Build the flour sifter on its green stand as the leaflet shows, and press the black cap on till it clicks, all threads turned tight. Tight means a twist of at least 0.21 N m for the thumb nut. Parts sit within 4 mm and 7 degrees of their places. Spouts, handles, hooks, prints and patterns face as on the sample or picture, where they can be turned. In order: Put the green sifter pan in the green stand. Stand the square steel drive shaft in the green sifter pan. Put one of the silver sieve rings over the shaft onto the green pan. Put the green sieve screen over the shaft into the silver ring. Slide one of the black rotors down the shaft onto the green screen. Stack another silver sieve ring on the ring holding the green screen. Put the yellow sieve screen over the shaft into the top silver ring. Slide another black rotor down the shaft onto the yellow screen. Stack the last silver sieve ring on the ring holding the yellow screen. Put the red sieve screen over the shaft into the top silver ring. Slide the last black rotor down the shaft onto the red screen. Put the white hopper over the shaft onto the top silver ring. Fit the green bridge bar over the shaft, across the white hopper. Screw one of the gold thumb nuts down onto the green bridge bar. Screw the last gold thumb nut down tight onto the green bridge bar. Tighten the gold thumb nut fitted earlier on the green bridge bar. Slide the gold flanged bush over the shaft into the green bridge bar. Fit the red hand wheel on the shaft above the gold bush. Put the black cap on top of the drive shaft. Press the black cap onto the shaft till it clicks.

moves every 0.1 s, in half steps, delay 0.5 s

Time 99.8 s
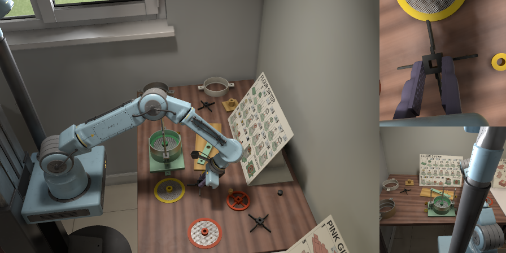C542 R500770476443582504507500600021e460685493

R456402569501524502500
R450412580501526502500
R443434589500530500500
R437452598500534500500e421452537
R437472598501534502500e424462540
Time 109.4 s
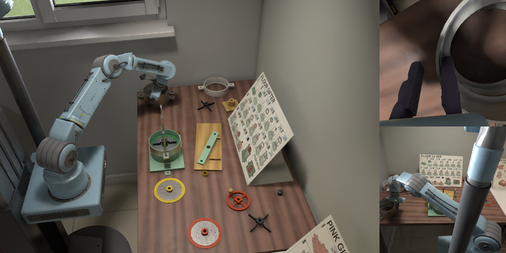C542 R446778613458590507515500599021e411697562

hold
hold
R500486500
R500470500
R503442493502496499500
R505420482502490499500
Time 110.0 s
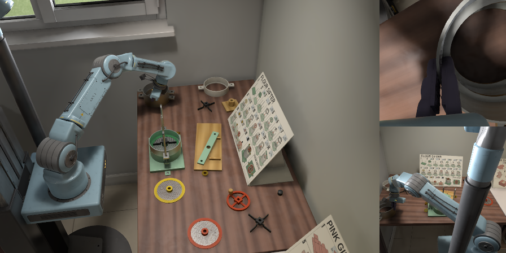C542 R446778613458590507515500599003e411697562

R514400462500478500500
R520392446500468500500
R526390440500464500500
R523392437498462501500
R527396432498460501500e510452457
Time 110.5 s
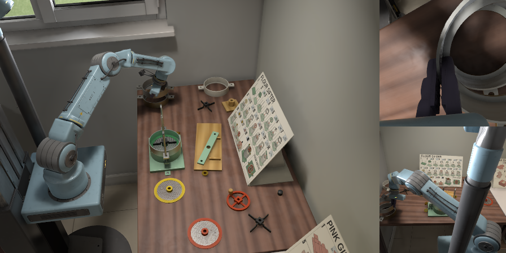C542 R446767611458591506512499599003e411690559

R530402425500456500500
R534420413500448500500
R540438400500440500500
R545462392500436500500
R547482388500432500500
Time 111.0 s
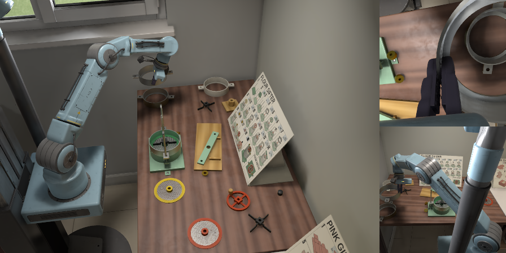C542 R453737594459591491478500598003e414673547

R550496386498430501500
R548504387498432501500
R547506388500432500500e490464452
R548504390500434500500
R546504398500436500500
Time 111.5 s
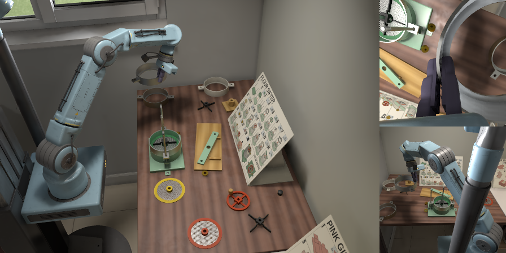C542 R463723567470591471429499571003e416661532

R540506412500444500500
R530514433500458500500
R520520454500472500500
R512526475500484500500
R505526492
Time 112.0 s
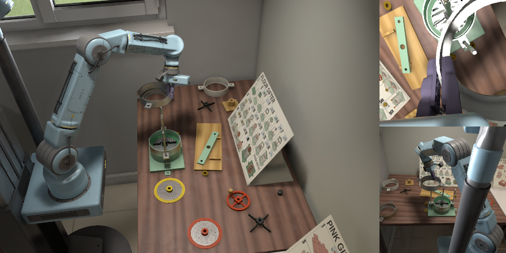C542 R476724537493591459401499515003e414651518

R502518499
R500506500500500500500
hold
hold
R500510500
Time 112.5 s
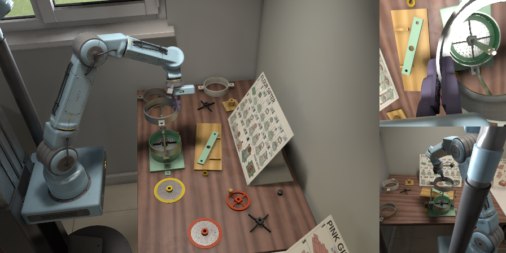C542 R481730526504591458400500491003e415649513

R500520500
R500524500
R500522500
R500514500
R500508500
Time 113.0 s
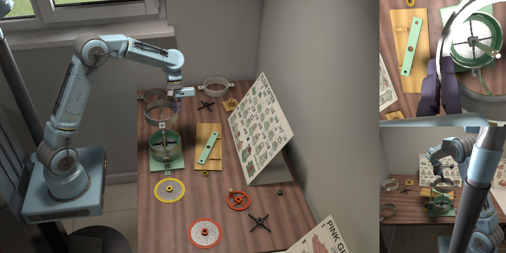C542 R481732526504591458400500491003e415649513

R500506500
R500506500
R500504500
R498502501
hold
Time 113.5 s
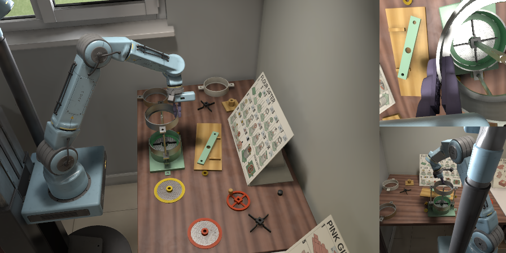C542 R481737526504591458400500491003e417650514

R500500500
hold
hold
R500514500499500498500
R500530500
R500546500
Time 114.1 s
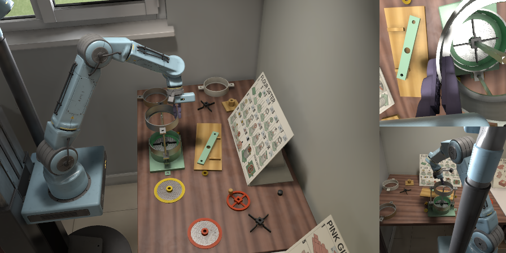C542 R481738526504591458400500491003e417651515

R500554500
R500558500
R500558500
R500558500
R498556501500498500500
R498542501e510518520
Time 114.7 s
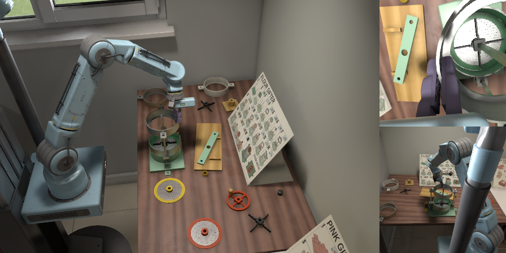C542 R481747526504590458400501491003e420654517

R500526500
R500516500
R500510500
hold
hold
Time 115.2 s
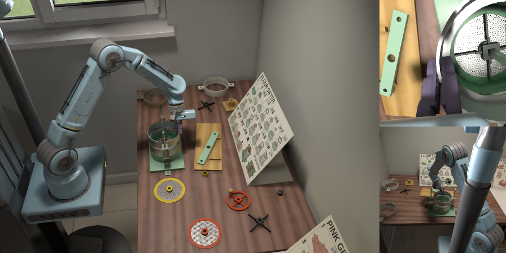C542 R481762526505590458400501490003e425660523

hold
R499500498500500500510
R499500498500500500507
R500500500
hold
R500494500
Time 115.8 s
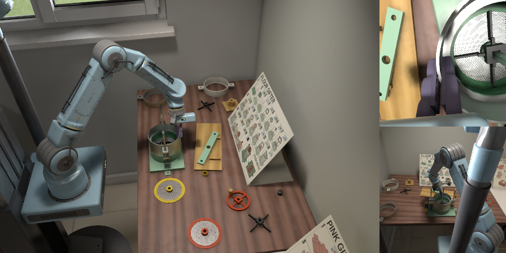C542 R481764526505591458401501490003e426661524

R497486499
R496468498
R496444498500502500500
R496432486499510498527
R493432467497520499500
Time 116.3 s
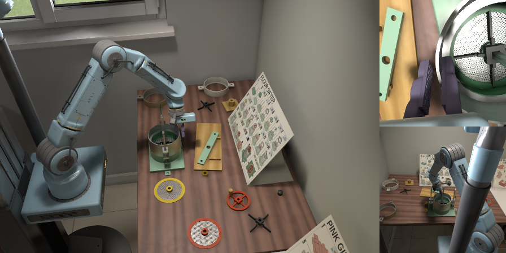C542 R481764526505591458400501490013e426661523

R487430447494532502500
R482422428492544503500
R479430420492550503500
R479454416492552503500
R477494417491550504500
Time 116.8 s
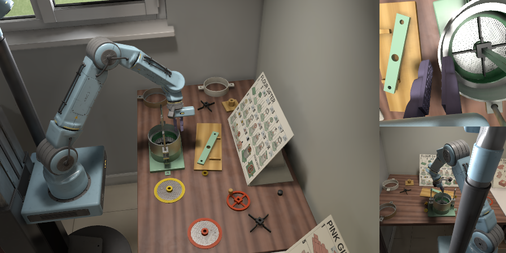C542 R480751524503590457400501495017e420654518

R478536422492550505500
R480572429492546505500e545528504
R484592439493538504500e557540511
R484602446496534505500e565550508
R486610445498534504500
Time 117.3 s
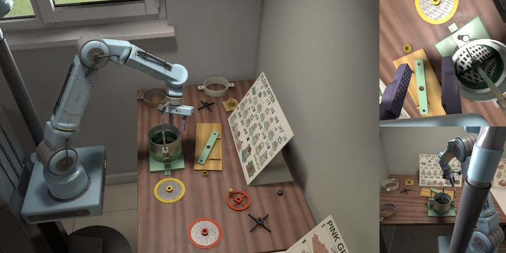C542 R474735503482587455407500538040e418648508

R488600453497530502500
R490586463497522502500
R493568478498514501500
R498548489500508500500
R499524498
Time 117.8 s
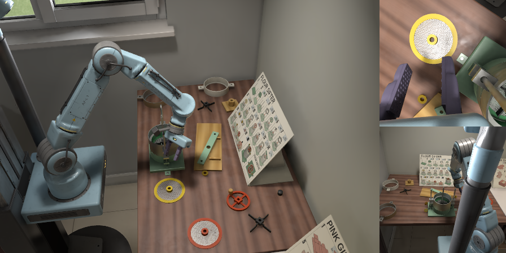C542 R469758485460583461429499571040e434660509

R500510500
R500502500
hold
hold
R502512499
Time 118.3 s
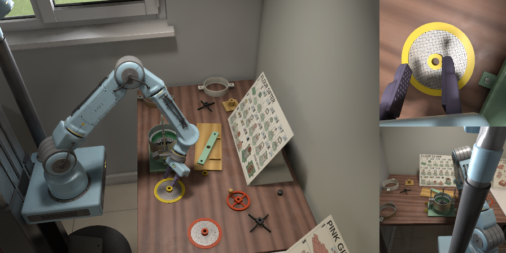C542 R467777478453582467442499581040e445670508

R502526499
R502536499
R499538498
R501532497
R503522498
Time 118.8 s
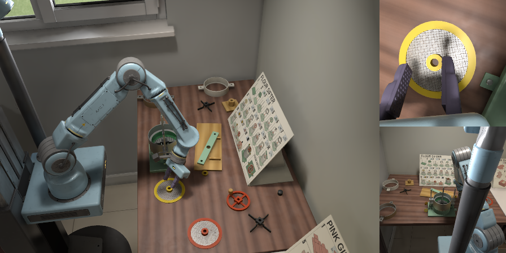C542 R467779478454582467441500581040e446671508

R502510499
hold
hold
R500500500500500500460
hold
